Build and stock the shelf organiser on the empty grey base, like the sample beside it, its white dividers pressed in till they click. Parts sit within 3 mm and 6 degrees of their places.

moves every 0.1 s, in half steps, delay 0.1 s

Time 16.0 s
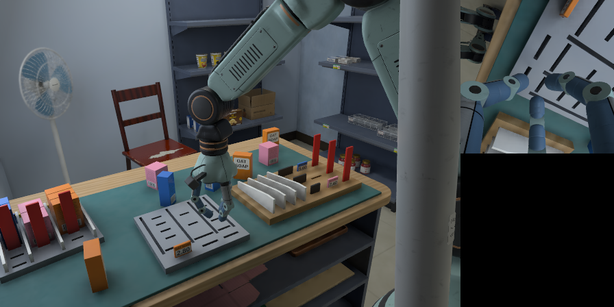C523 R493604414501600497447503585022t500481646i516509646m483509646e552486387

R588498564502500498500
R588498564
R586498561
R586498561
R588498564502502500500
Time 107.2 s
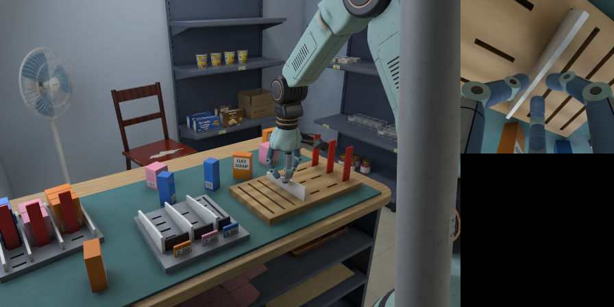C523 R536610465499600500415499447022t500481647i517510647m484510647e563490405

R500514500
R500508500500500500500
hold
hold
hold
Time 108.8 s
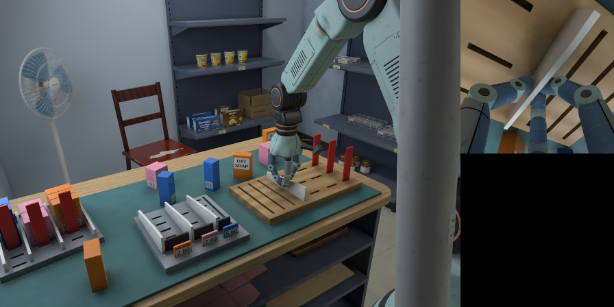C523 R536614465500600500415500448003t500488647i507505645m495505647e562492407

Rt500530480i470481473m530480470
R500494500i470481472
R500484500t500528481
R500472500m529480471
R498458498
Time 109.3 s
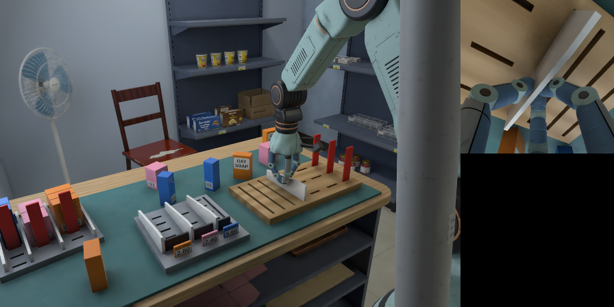C523 R536612465500600500415500448000t500489646i505504645m495504646e562491406

R487452492
R468456483
R448468472498500500500
R431476461
R420482456498500500500
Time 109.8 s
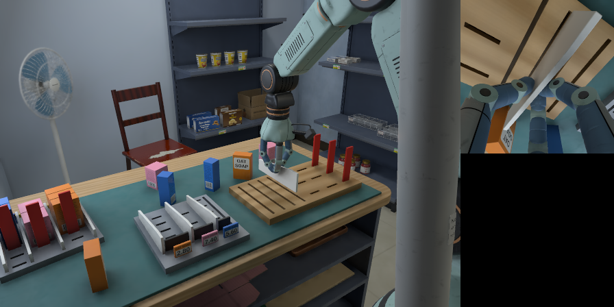C523 R527601460500600500415500448000t500489646i505504645m495504646e563488400

R412488450
R408492450496500499500
R406492450
R408496450498500500500
R414502451498500500500
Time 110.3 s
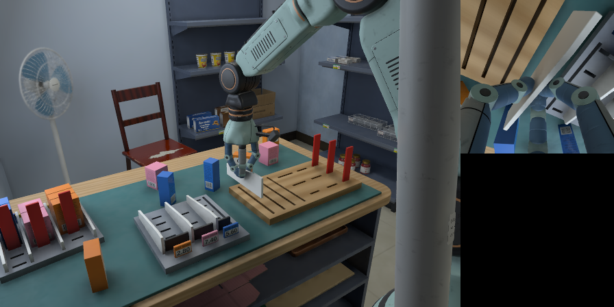C523 R503598447502600498415501448000t500489646i505504645m495504646e555489396

R425510459t501529481m528479471
R440520469498500500500
R461526480
R483526489
R496518497
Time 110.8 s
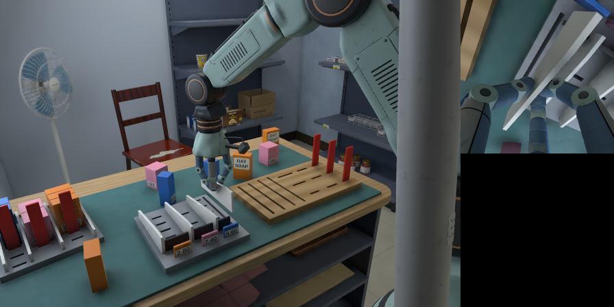C523 R487603438503600497415501448000t500489646i505504644m495504646e545494397

hold
hold
hold
R504502503498498500500
R507508505496496499500
R507518505
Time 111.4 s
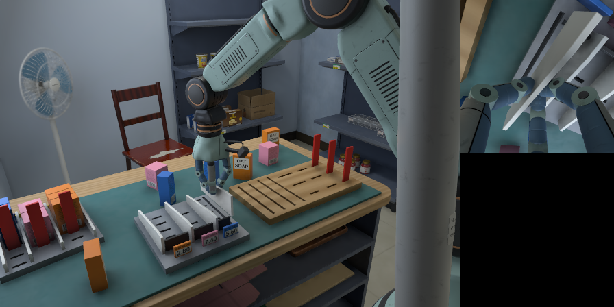C523 R487604438503600497415500447000t500489646i505504644m495504646e545494398

R504526503
R500524500t501529481m528478471
R500520500
R500516500
R502514500
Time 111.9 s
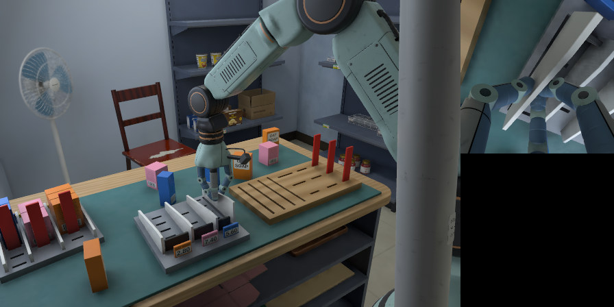C523 R488610439503600495416500446000t500489646i505504644m495504646e543496400

R500508500t501529481m527478471
R498504502t501529481
R497502506t501529480
R497500506t501529480
R497500504502498500500t501529480m527477471
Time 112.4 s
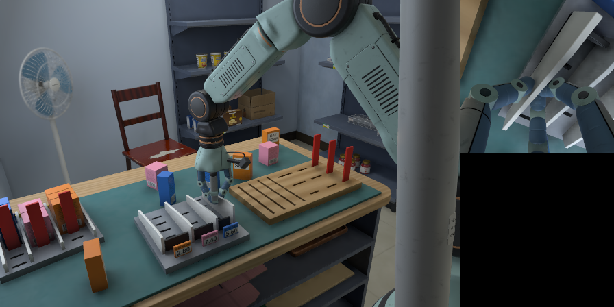C523 R488612439503600495416500446000t500489646i505504644m495504646e542497401

R500502500506498503500t501529480
R500504498506500503500t501529480
R502506498506500503500t501529480
R502506498t501529480
R502506498t501529480
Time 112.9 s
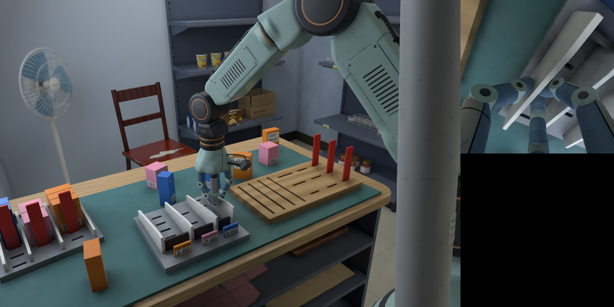C523 R488613439501600499416500446000t500489646i505504644m495504646e542496399

Rt501529480
Rt502529480
Rt502529480
Rt502529480
R500502500t502529480
R500506500t502529480
R500510500t502529480m527476471
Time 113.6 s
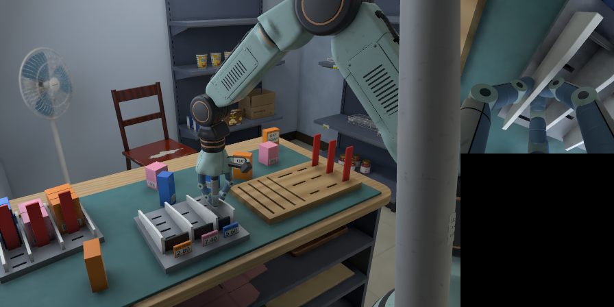C523 R488614439501600499416500446000t500489646i505504644m495504646e542497400

R500514500t502529480
R500516498t502529480
R500518498t502529480m526476471
Rt500529481m531481470
R502510500
R502504500
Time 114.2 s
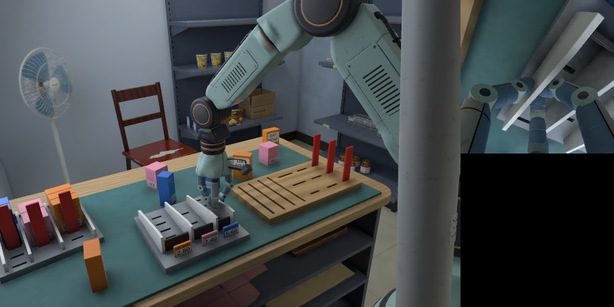C523 R488615439500600500416500446000t500489646i505505644m495504646e542497400

R500498498t500528481
R500492498
R500492498
Rm531481469
hold
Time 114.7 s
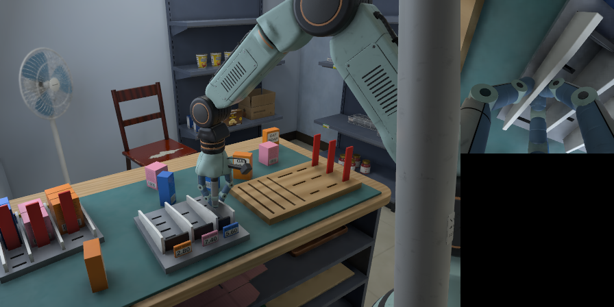C523 R488615439501600499416500446000t500489646i505505645m495504646e542497400

hold
Rt500515492i483489488m518489487
Rt500499500i499500500m501500500
Rt500498500i502501500m498501500
Rt500497499i503502499m497502499
R502496500t500494499i507503500m492504499
Rt500493500i508503501m492504500
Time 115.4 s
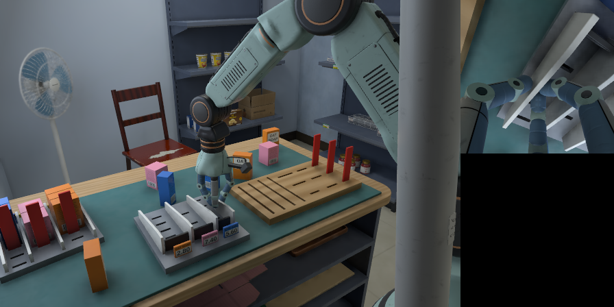C523 R488614439501600500416500446008t500485646i507507645m491506646e542497400

Rt500497500i508502501
Ri505501501
R500496500t500501500m498500500
R500486500
R498472502502500500500
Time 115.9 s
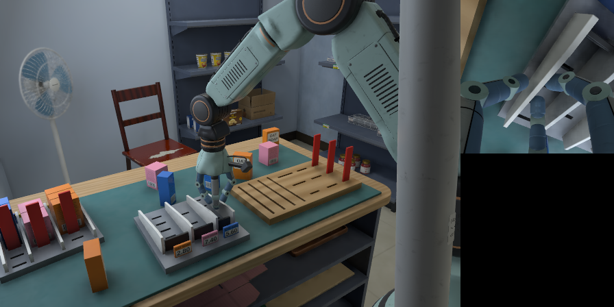C523 R488613439501600499416500446022t500481646i516509646m484510647e542496399

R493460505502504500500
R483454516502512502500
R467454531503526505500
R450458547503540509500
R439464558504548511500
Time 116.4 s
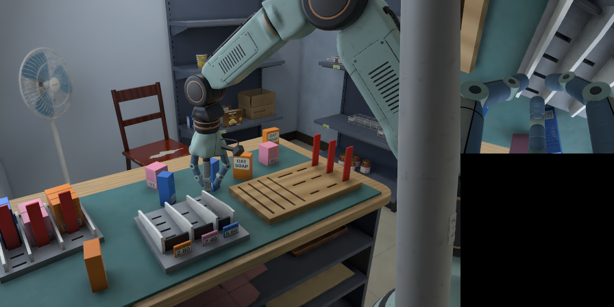C523 R482601444498600502409499458022t500481646i516509646m483510646e544495398

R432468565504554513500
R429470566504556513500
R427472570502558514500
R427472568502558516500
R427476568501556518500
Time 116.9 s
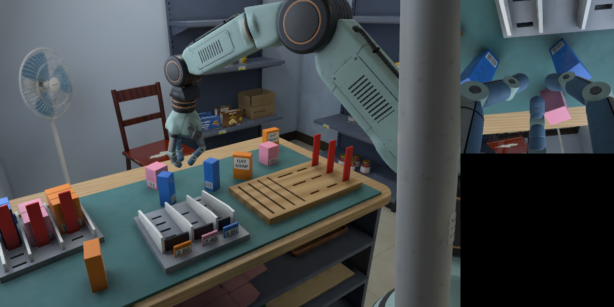C523 R463593462489599508401489509022t500481646i516509646m483510646e536504405

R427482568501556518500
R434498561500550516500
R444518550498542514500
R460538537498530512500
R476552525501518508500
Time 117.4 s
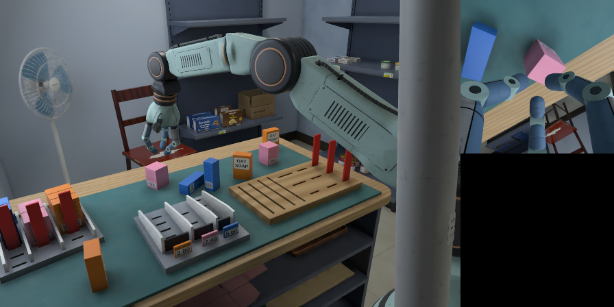C523 R445593479481597514418477553022t500481646i516509646m483510646e525523414

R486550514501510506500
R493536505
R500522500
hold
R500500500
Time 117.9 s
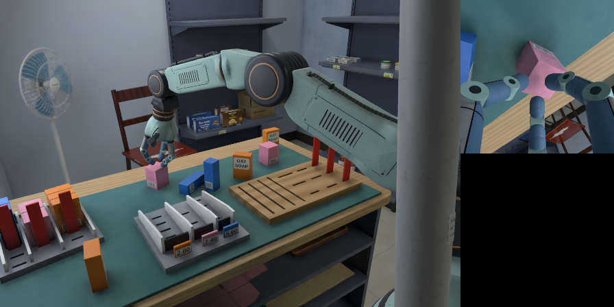C523 R443603481479597515423474558022t500481646i516509646m483510646e522530417

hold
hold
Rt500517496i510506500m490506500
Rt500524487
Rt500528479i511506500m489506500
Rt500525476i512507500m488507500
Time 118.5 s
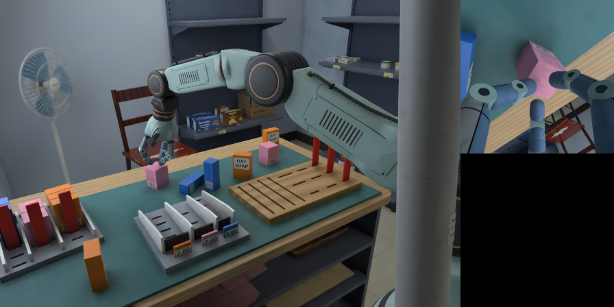C523 R443602481479597515423474558022t500500638i524514646m475514646e522530417

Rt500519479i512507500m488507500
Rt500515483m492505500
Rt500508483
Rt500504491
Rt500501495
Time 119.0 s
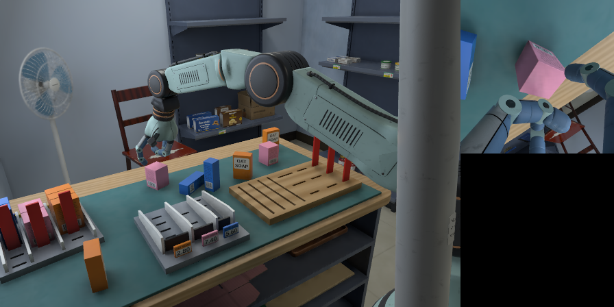C523 R443602481479597515423474558058t500527608i537521646m463521647e522530417

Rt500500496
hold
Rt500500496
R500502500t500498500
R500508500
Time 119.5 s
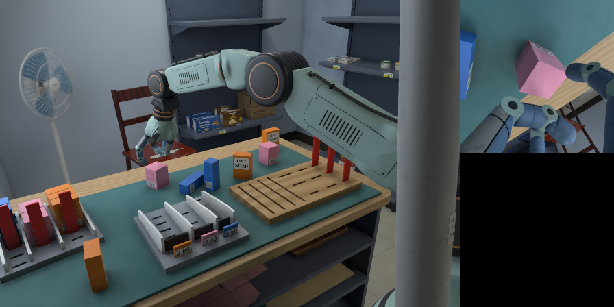C523 R443602481479597515423474558060t500528600i537521646m463521647e522530417

R500516500500502500500t500499500
R500526500t500500498
R500532500
R500528500t500500498
R500520500t500501499
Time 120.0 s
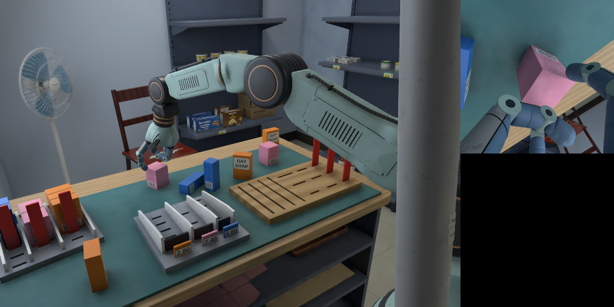C523 R443608481479597515423474558059t500526599i537521646m463521647e522531417

R502512500t500501500
Rt500501501
R500500500t500501501
Rt500501502
Rt500500502i496498500m504498500
Rt500500503i498499501m503498501
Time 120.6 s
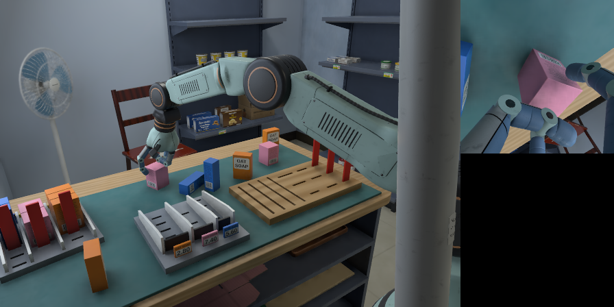C523 R443611481479597515423474558060t500528600i537521646m463521647e522532417

Ri498499501
Ri498499501m503498501
Ri497498500m504498500
Rt500500499i496498500m504498500
Ri496498500m504497500
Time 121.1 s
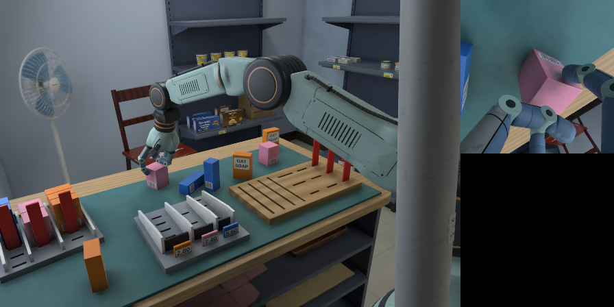C523 R443611481479597515423474558053t500528603i533519647m468519648e522532417

Rm504497500
Rt500500501
Ri496498501
Ri496498500
hold
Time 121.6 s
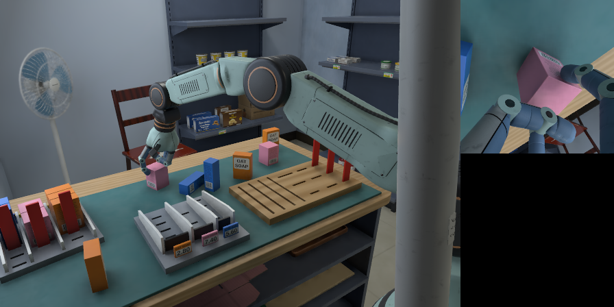C523 R443610481479597515423474558051t500528603i532518648m469516648e522532417

Rt500500499
R500500500i497499500
R500490500
R500478500
R500458498
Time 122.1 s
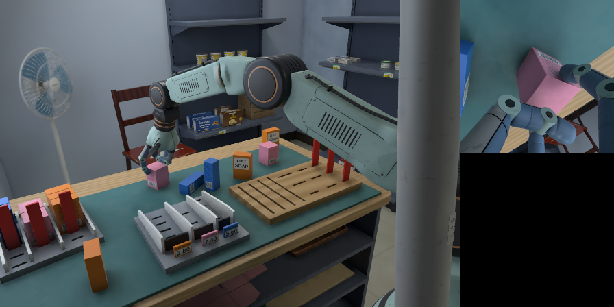C523 R443608481479597515423474558050t500528602i532517649m469516648e522531417

R501438496500502500500
R503426492498506500500
R506422487498512498500
R509422477496520497500
R515424466494530497500
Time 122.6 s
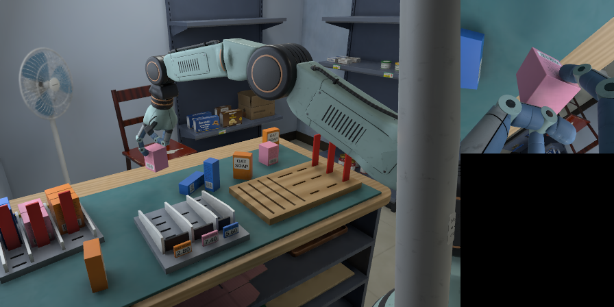C523 R444591479481597516427475564050t500528602i532517649m469516648e523526415

R524438449492544497500
R530456438490556497500
R530476432490562497500
R531492428493564495500
R531498428495564495500
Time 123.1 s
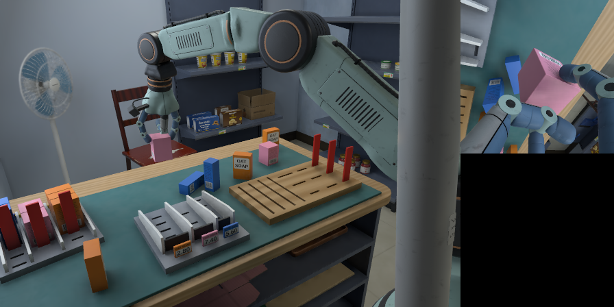C523 R452579461493598516470483594050t500528602i532517649m469516648e529509404

R533500428495566495500
R533500430497566495500
R533498428499566496500
R533498428501564494500
R533500428503566494500
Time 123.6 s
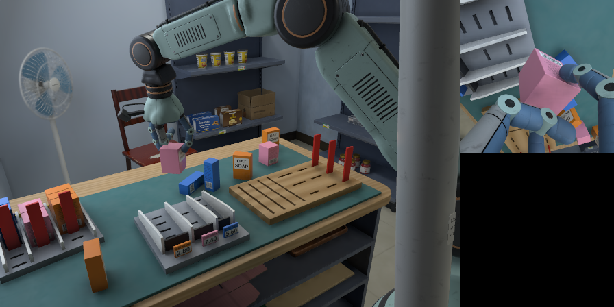C523 R461579443505599515525484596050t500528602i532517649m469516648e533501396

R531502430505566495500
R531506430507564495500
R530520432507562495500
R530536438509556495500
R521548457507540497500
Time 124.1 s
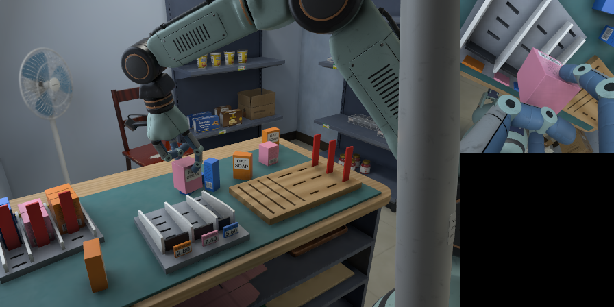C523 R470582424518597514573477564050t500528602i532517649m469516648e536495388

R512554473504526499500
R504544488500512498500
R501530496
R500514500500500500500
hold
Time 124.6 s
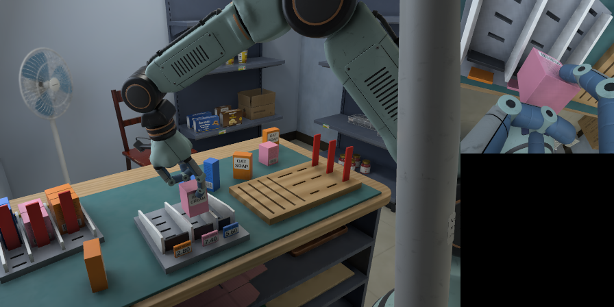C523 R472594419522597514582474551050t500528602i532517649m469516648e534497387

hold
hold
R503506496500496502500
R505516495500494502500
R507530493500496502500
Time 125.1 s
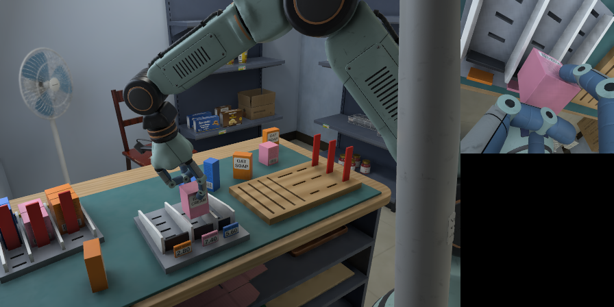C523 R473595418521597514581475552050t500528602i532517649m469516648e534496387

R505544491
R505544491
R503534492
R503522496
R502514500
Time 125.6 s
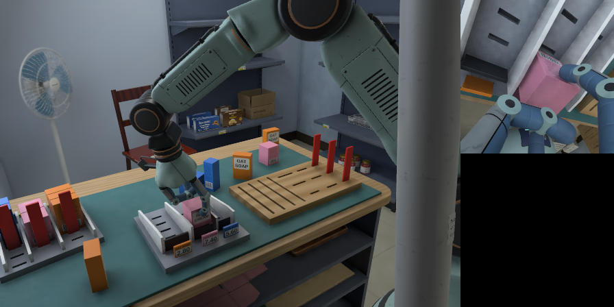C523 R474605416520597514581475553050t500528602i532517649m469516648e532498387

R500506500
hold
R500500500
hold
Ri505503500m495503500
hold
Ri505503500m495503500
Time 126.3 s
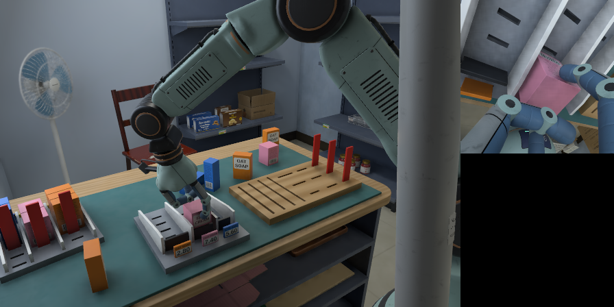C523 R474606416520597514581475553052t500528602i533518649m468516648e532498387

Rt500500501m497503500
Ri502502499m498502499
Rt500500499m498502499
Rt500500499m499501499
Ri500501499
Rt500500501
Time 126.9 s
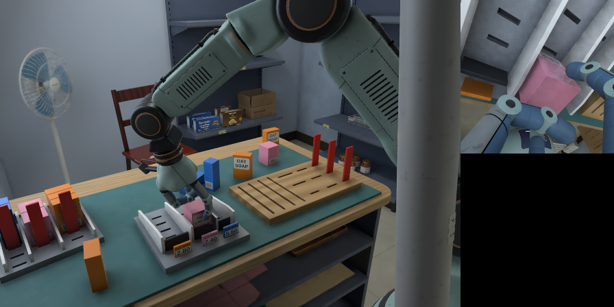C523 R474606416520597514581475553061t500528601i538521648m463521647e532498387

hold
hold
R500490500
R500480500m500501500
R503468505500498500500
R506460511500494500500
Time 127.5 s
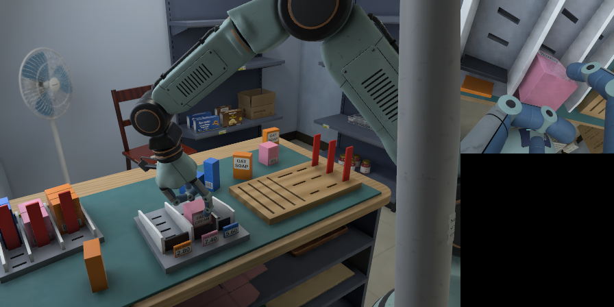C523 R474604417520597514581475553061t500528602i538522647m463521647e532497387

R519462533496486499500
R532470555494476499500
R543480575492468499500
R550488586490464499500
R553492591490460500500
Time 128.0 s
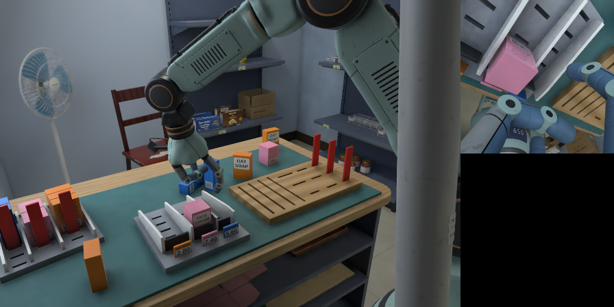C523 R481595428518597513571478567061t500528603i538522647m463522647e540493389

R553496593490458500500
R553496593490458499500
R555496593492458499500
R555498593492458501500
R553496593492458501500
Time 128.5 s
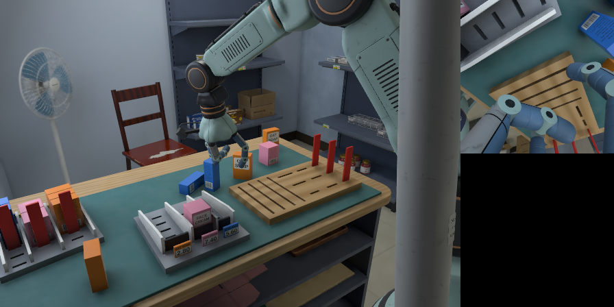C523 R495594453513599509540486591061t500528602i538522647m463522647e547493398

R555496593494458501500
R553496593494458501500
R553496593494458501500
R555498593493458503500
R555498591495458503500
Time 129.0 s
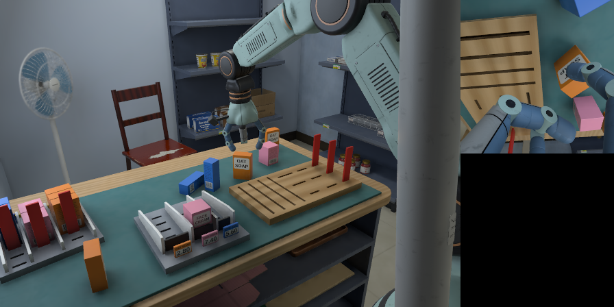C523 R511593481508600505498495600061t500528602i538522647m463522647e553499412

R553498591495458503500
R553498591495458503500
R555500593495458503500
R551506591497460504500
R546516582497462504500
